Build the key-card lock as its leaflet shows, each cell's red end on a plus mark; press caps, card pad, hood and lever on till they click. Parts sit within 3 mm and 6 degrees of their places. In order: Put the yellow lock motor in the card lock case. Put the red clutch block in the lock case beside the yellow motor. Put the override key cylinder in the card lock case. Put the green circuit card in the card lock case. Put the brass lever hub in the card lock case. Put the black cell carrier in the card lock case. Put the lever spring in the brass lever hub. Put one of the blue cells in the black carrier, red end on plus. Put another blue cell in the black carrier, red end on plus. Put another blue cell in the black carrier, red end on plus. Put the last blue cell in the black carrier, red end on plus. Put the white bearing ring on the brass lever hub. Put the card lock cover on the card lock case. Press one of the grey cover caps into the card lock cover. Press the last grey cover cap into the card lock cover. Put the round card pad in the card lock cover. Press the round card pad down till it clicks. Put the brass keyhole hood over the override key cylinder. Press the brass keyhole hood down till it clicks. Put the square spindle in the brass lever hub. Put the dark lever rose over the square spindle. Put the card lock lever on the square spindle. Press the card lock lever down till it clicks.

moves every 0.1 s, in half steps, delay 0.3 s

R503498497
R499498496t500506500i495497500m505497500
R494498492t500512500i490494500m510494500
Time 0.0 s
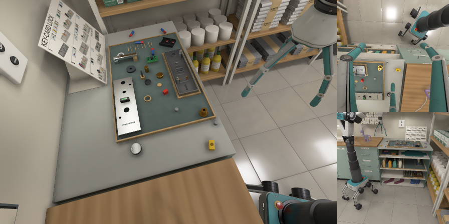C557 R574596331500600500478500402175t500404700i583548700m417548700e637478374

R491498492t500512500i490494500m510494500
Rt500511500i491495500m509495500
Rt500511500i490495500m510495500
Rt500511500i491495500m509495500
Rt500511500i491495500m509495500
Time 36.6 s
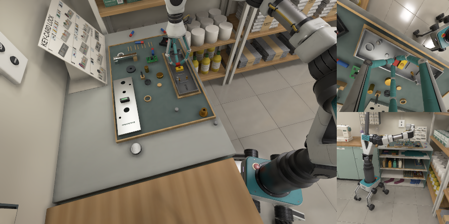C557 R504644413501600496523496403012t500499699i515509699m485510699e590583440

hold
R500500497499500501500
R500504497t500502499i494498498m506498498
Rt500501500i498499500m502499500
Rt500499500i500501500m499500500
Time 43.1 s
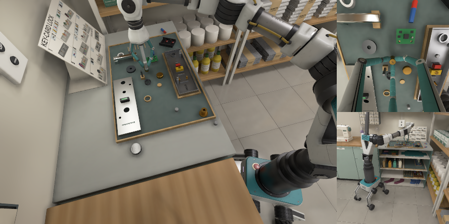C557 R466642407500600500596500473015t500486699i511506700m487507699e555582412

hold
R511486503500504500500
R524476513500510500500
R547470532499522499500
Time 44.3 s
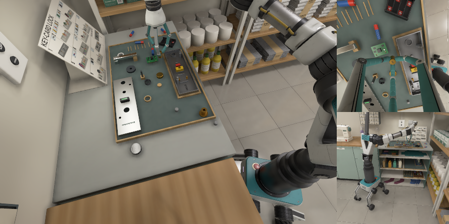C557 R486634423500600499582499443015t500486699i511506700m487507699e572578428

R538526527500518497500
R517520508
R507508501
hold
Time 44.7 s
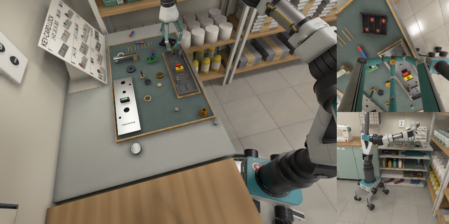C557 R499638433502600498568498427015t500486699i511506700m487507699e585580437

Ri485493494m515492494
hold
hold
hold
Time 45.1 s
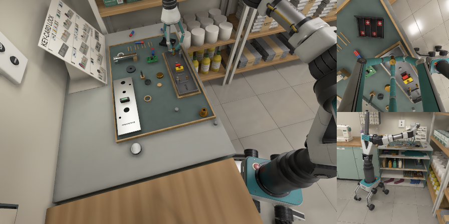C557 R500640434503600498566497425015t500486699i511506700m487507699e587582438

hold
R500496497
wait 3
R503496497501500501500
R501498496503500503500
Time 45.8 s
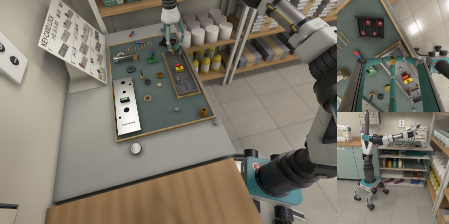C557 R500640434503600498566497425015t500486699i511506699m487507699e586582438

R501502496
R503506497
R503512497
R503514497
R501510496
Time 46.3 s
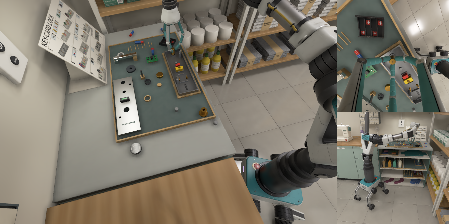C557 R499640434502600499566498425015t500486699i511506699m487507699e587582438

hold
hold
hold
Rt500504499i493497498m508496498
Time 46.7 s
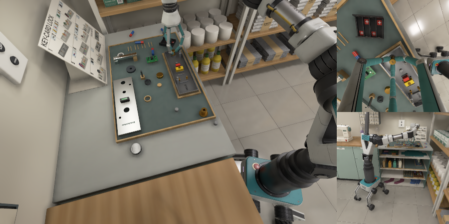C557 R500643434502600499566498425015t500486699i511506699m487507699e587583439

Rt500499500i500500501m501500500
Ri501500500m499500500
Rt500499500i501501500m499501500
Rt500498500i501501499m498501500
Rt500497500i502501500m498501500
Ri502501500m498501500
Ri505503500m498501500
Ri504502500
Rt500499501
